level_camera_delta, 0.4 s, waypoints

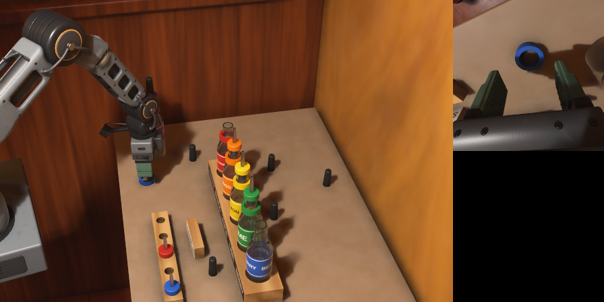R -212 1116 1330, 0 100 -1, -1 1 100, 64. Base. Camera 1178, 0 63 78, 100 0 0

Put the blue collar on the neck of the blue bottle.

R497535502501500500500 B500500500
